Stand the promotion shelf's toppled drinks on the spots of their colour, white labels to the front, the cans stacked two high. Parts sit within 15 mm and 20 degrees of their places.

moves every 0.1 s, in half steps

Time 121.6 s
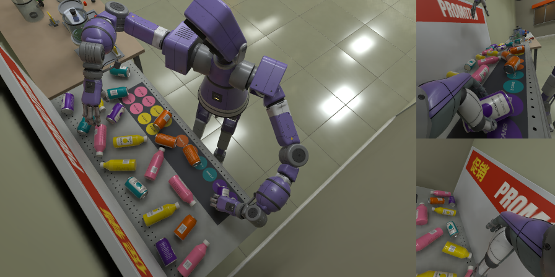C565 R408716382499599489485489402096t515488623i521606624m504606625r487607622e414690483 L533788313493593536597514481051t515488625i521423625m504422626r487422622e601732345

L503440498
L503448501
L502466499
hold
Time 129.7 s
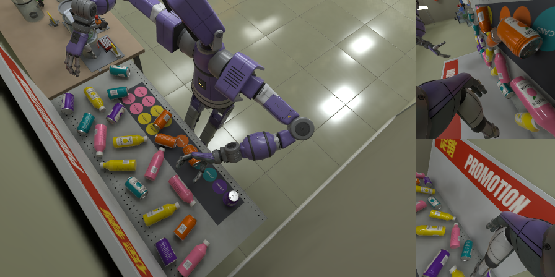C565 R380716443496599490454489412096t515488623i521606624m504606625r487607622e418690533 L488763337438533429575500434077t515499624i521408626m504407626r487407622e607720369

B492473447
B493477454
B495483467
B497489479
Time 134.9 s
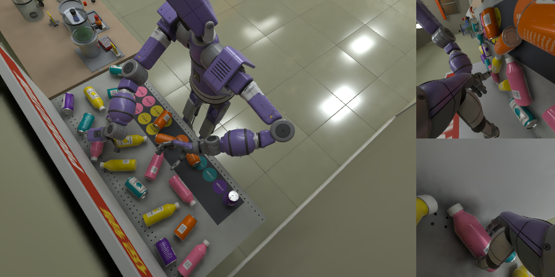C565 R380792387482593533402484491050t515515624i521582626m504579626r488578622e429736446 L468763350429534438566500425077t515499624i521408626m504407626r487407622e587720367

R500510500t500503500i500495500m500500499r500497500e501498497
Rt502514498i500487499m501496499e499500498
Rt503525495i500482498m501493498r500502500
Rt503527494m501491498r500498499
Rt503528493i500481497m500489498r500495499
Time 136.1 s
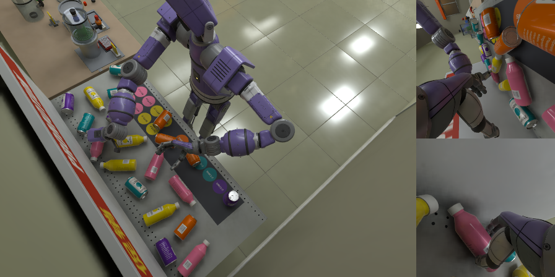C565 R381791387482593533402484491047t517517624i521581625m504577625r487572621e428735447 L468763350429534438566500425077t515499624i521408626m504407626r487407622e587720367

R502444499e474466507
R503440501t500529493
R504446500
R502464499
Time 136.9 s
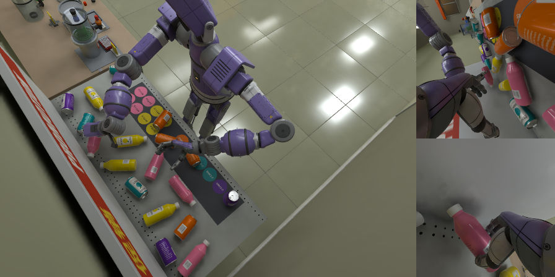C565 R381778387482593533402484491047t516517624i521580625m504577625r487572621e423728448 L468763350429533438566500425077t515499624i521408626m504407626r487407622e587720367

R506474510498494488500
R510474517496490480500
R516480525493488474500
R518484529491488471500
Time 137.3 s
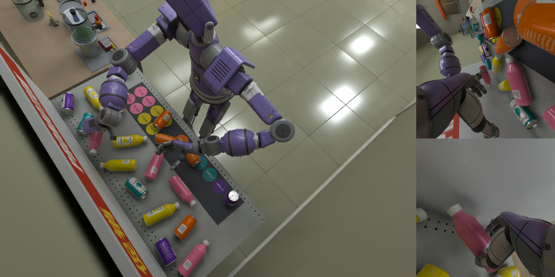C565 R383774389490595530401494486047t516517624i521580625m504577625r487572621e416727456 L468763350429533438566500425077t515499624i521408626m504407626r487407622e587720367

R520486532488486470500
R521490534485484469500
R522494536483486470500
R523494537480486472500
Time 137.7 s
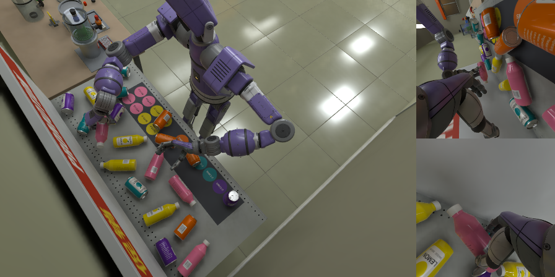C565 R389771397511598518405516473047t516517624i521580625m504577625r487572621e409731470 L468763350429533438566500425077t515499624i521408626m504407626r487407622e587720367

R523496537477486471500e477518577
R523498537477486471500t500529492i499483497m501491498e483518576
R523498537476488474500e490522577
R524500539475488475500e495524581
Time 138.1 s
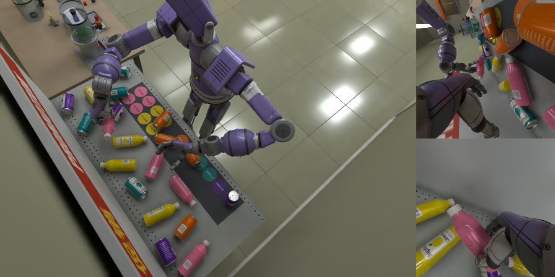C565 R395771405529596503413528460047t515517624i521580625m504578625r487573621e406735487 L468763350429533438566500425077t515499624i521408626m504407626r487407622e587720367

R526500538473488476500e500524582
R527502540473490476500e506522584
R525502541471490477500
R525504541469490478500
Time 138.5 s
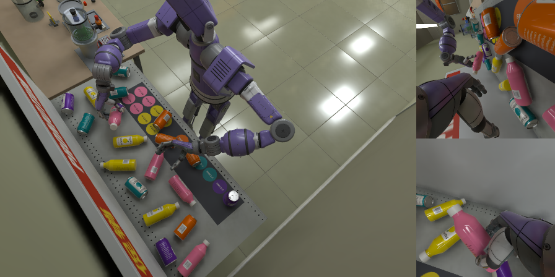C565 R402771413545588487422532446047t515517624i521580625m504578625r487573621e407740506 L468763350429533438566500425077t515499624i521408626m504407626r487407622e587720367

R527504540469492478500
R528504542470492480500
R529506543469492481500
R530506541468494484500
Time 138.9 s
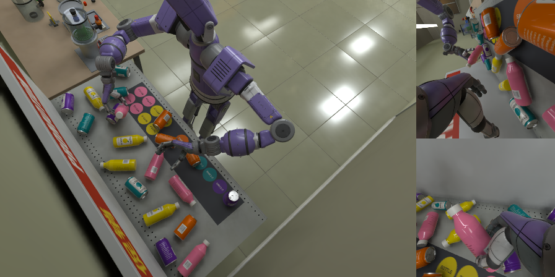C565 R409772421559575471431529434047t515517624i521580625m504578625r487573621e412743525 L468763350429533438566500425077t515499624i521408626m504407626r487407622e587720367

R531506543468496484500
R531506543469496485500
R528506542470496487500
R529506539471498489500
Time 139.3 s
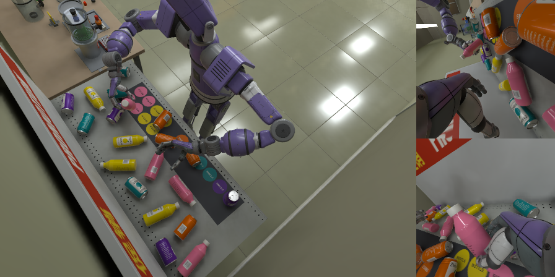C565 R415773428566562458435520427047t514517624i521580625m504578625r487573621e420741541 L468763350429533438566500425077t515499624i521408626m504407626r487407622e587720367

R528508537471498489500
R523508533476498490500
R521506529480500493500
R521504525484500495500
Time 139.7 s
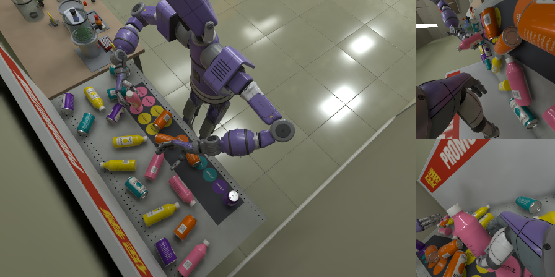C565 R421774436571547447437508423047t514517624i521580625m504578625r487573621e428740550 L468763350429533438566500425077t515499624i521408626m504407626r487407622e587720367

R521506525484500495500
R521506525484500495500
R522508527484500495500e542520522
R523508529482500496500
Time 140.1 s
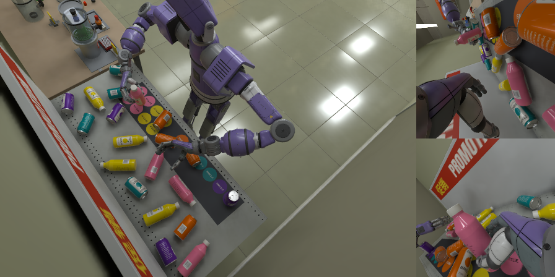C565 R425775441571539442436502423047t514517624i521580625m504578625r487573621e436744556 L468763350429533438566500425077t515499624i521408626m504407626r487407622e587720367

R524508530483502498500t504529493r501497500
R527510533483502498500
R530514534484502500500
R525516532487502501500
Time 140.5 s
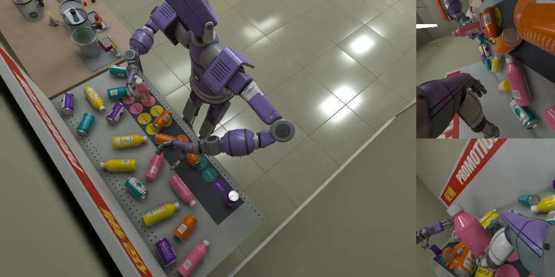C565 R432778449570530436435491425047t514517624i521580625m504578625r488573622e451751559 L468763350429534438566500425077t515499624i521408626m504407626r487407622e587720367

R523518529488502500500
R520520523489502501500
R518522520493502504500
R511522512
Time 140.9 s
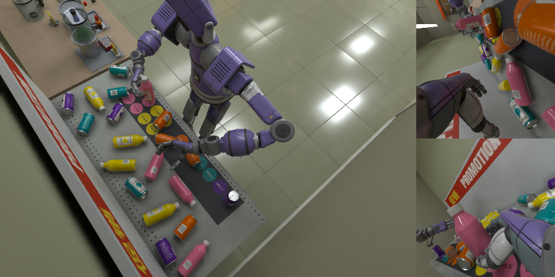C565 R436782454569526432434484427047t514517624i521580625m504578625r488573622e463755560 L468763350429534438566500425077t515499624i521408626m504407626r487407622e587720367

R506524506
R501520502
R500518500e499506494
R500514500e497504495
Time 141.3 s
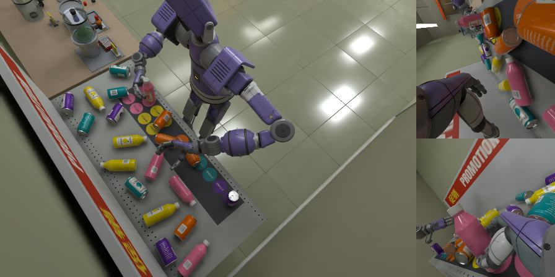C565 R437787455569526432434484427047t514517624i521580625m504578625r488573622e465757559 L468763350429534438566500425077t515499624i521408626m504407626r487407622e587720367

R500510500e497504495
R500506500e499502498
hold
hold
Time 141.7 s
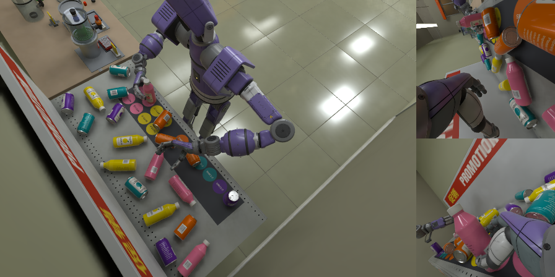C565 R437788455569526432434484427047t515517624i521580625m504578625r488573622e464757558 L468763350429534438566500425077t515499624i521408626m504407626r487407622e587720367

R500500500t502515497i500491499m500495499r500499500 L493498508503506498500t500498500i500501500
R500500500500498500500t499500500i500499500m500499500r500501500 L487496518507512496500t500493500i500503500m500502499
Rt500499500i500501500m500501500 L482492533509520495500t500498500i500501500m500500499
Rt500499500i500502500m500502500r500502500 L475490550509528495500t500501500i500499500m500501500
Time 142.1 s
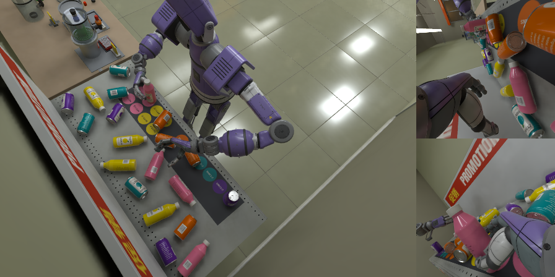C565 R437788455569526433434484426050t515514624i521581625m504578626r488573622e464757558 L467763353426537444561502421072t515495625i521409626m504408625r487407622e586721366

Rt500499500i500502500m500503500r500503500 L472486561509532495500
R498498501 L473486567508534493500t500502500
R494492506t500492500i500507500m500507500r500510500 L474486572505536493500
R488484511500502500500t500488500i500512500m500511500r500515500 L473484570503536494500m500499500e465528483
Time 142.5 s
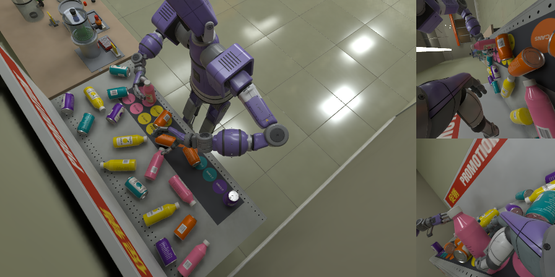C565 R436788455569526433434484426057t515511624i521584625m504582626r488578622e464757558 L460760370416544469537504407075t515498625i521408626m504409625r487407622e580724363

R478470519t500489500i500511500m500511500r500515500 L473484567503536494500
R463456520504500500500i500505500 L475486566505536493500
R443448500517498502500i500499500 L475486566502536492500
R423446477527498503500e386428504 L475486566501536493500
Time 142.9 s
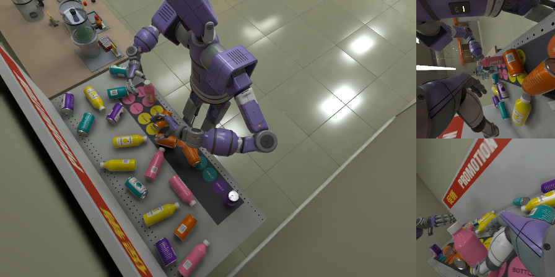C565 R430781459569529433434487426078t515501625i521595626m504593626r488593622e456750562 L455757384413549490514505401075t515498625i521408626m504408625r487407622e570735360

R412450465531502501500 L476488564500536491500
R411454463529506498500 L477490561500534491500
R406452467526512497500 L478488563500536491500
R407450474522518495500 L478488563499536489500
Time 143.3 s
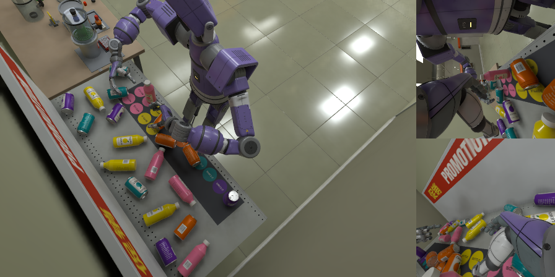C565 R409769451567543440432505427078t515500624i521593626m504593626r488593622e432733559 L450755401418555515484504401075t515498625i521408626m504408625r487407622e553744358

R413450480518522495500 L479488560497536490500
R419448486515524494500 L480490559495536491500
R434452493512524493500 L480490559494534490500
R451458498510520492500 L481490556494534490500e407496501
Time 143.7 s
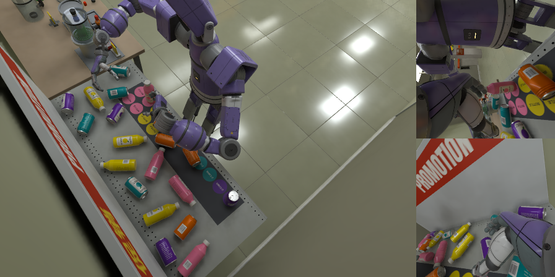C565 R392759448560547436422516439078t515500624i521593626m504593626r488593622e424722555 L447753413428561532461503408075t515498625i521408626m504408625r487407622e533747358

R463466500508516493500 L482492554494534490500e410490507
R475474500505514497500 L482492554492534490500
R487482501 L482492554490534490500
L484494553490532490500
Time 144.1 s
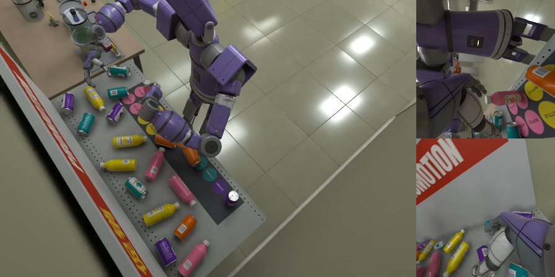C565 R385752448554549432416522450078t515500624i521593626m504593626r488593622e422719555 L443752427445569547437502423075t515498625i521408626m504408625r487407622e513745361

R499498498500500500500 L484492553489532488500
L484494550487532489500
R500500500 L486496545485532490500
L488496544485532490500
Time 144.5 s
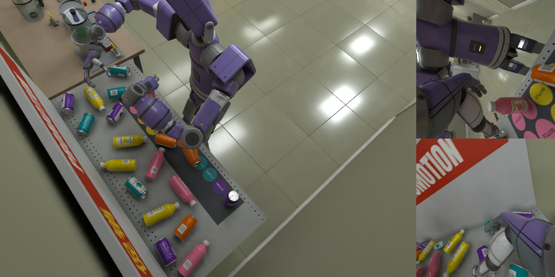C565 R385752448554549432416522450078t515500624i521593626m504593626r488593622e422719555 L440751438464578551419501441075t515498625i521408626m504408625r487407622e493739369

L488496541483530491500e430448530
L489498538481530490500e434440530
R500500500 L491502533481528490500e440442536
L494504531479528491500e446442539
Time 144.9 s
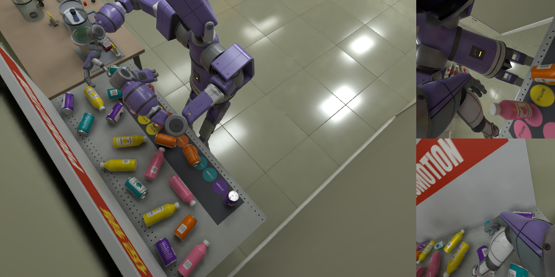C565 R385752448554549432416522450078t515500624i521593626m504593626r488593622e422719555 L439751446481587546408501461075t515498625i521408626m504408625r487407622e479728377

L497504523478524494500e455444534
L497506515478520494500e463448532
L500508509481516495500e472452527
L502510503482514496500e479456521
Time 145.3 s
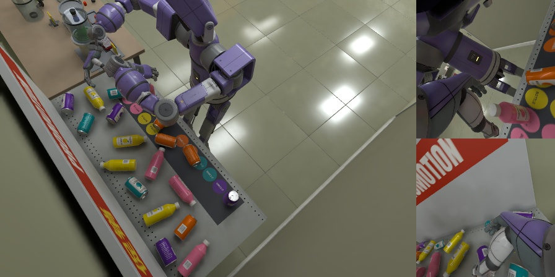C565 R385752448554549432416522450078t515500624i521593626m504593626r488593622e422719555 L439752450492594533403500476075t515498625i521408626m504408625r487407622e470716384

L503512501485510497500e485468515
L502512499490508499500e491478512
L502506499496504500500
L502502499
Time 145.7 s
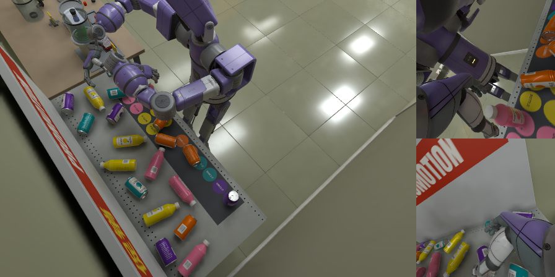C565 R385752448554549431416522450078t515500624i521593626m504593626r488593622e422719555 L439755449495596526402500482075t515498625i521408626m504408625r487407622e468711387

hold
hold
L499516503500494500500e501498497
L500534504500488500500e503506494
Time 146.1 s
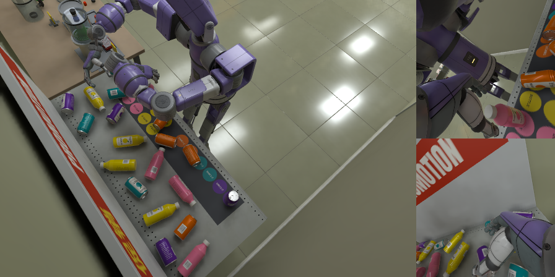C565 R385752448554549432416522450078t515500624i521593626m504593626r488593622e422719555 L439755449495596526402500482075t515498625i521408626m504408625r487407622e469711386

L500548504500488500500e504520495
L498552505500490500500t500498500i500502500m500503500r500502500e503528498
L498552508500494500500t500493500i500508500m500508500r500508500e502528503
L499546507t500489500i500511500m500512500r500512500
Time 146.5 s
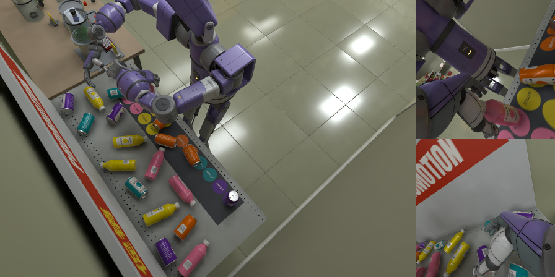C565 R385752448554549432416522450078t515500624i521593626m504593626r488593622e422719555 L439767451493597525404500474070t515496625i521411626m504411625r487410622e469716386

L498532505t500489500i500511500m500512500r500512500
L499526503t500490500i500511500m500512500r500512500
L499516503t500490500i500512500m500505500r500512500
L499510503t500498500i500502500m500501500r500504500
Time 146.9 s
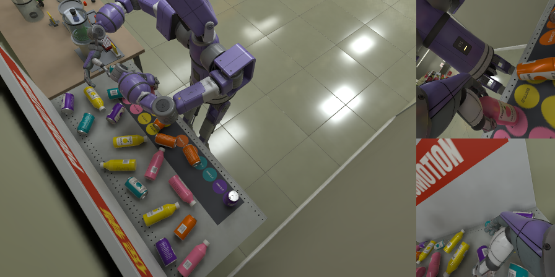C565 R385752448554549432416522450078t515500624i521593626m504593626r488593622e422719555 L439773452493597525404500474049t515487625i521423626m504422626r487426622e469720387

L498506501t501486498i500506499m500503499
Lt502474495i499511498m500506498
Lt503471494i499514497m500508498
Lt503470493i499518497m501512498r500501500
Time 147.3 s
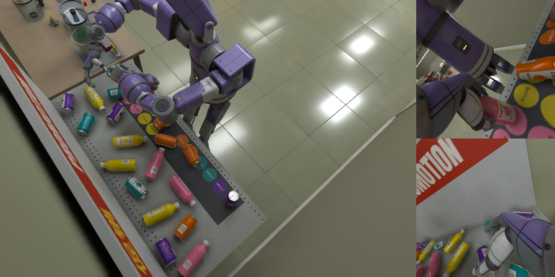C565 R385752448554549432416522450078t515500624i521593626m504593626r488593622e422719555 L439773452493597525404500474047t515484624i521423626m504422625r487426622e469720387

Li500518496m501512497r500504500
hold
hold
hold
L500496500
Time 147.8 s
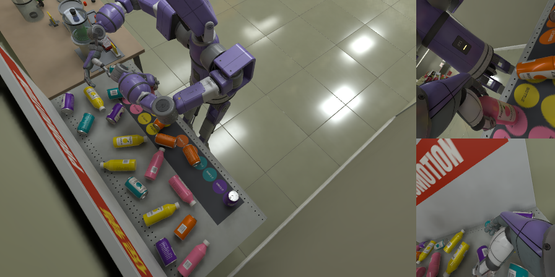C565 R385752448554549432416522450078t515500624i521593626m504593626r488593622e422719555 L439773452493597525404500474046t515484625i522423625m504423625r487429622e469720387

L500488500
L498478501
L500470500
L500470500
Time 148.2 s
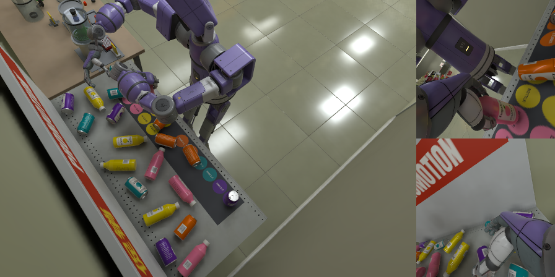C565 R385752448554549432416522450078t515500624i521593626m504593626r488593622e422719555 L439770452493597525404500474046t516484625i522423625m504423625r487429622e469718387

L500472500
L500482500
hold
hold
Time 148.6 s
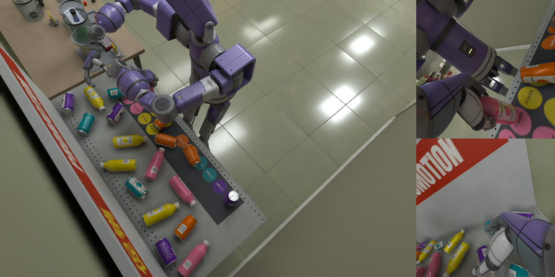C565 R385752448554549432416522450078t515500624i521593626m504593626r488593622e422719555 L439766452493597525404500474046t516484625i522423625m504423625r487429622e469717387

L500498500
L500496500500498500500
L501492502500492500500e502490492
L499490503501484502500e507490487
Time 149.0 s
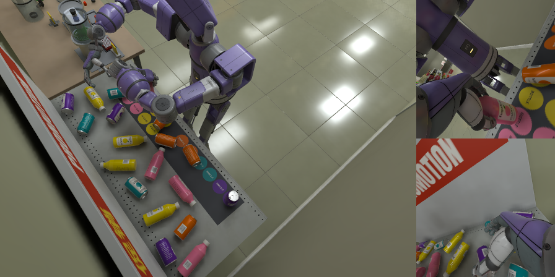C565 R385752448554549432416522450078t515500624i521593626m504593626r488593622e422719555 L439765452492597525405500470046t516484625i522423625m504423625r487429622e469716386

L497490504501476502500e511494483
L497492506501470502500
L497496506499466503500
L495498507500464504500
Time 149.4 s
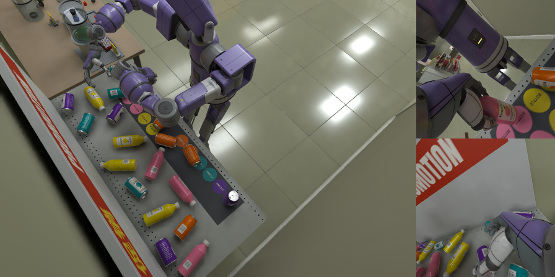C565 R385752448554549432416522450078t515500624i521593626m504593626r488593622e422719555 L438764453484596522415498448046t516484625i522423625m504423625r487429622e472715382

L496498509502462503500
L496498509501462502500e515494478
L494500510499462503500
L494500510499462503500
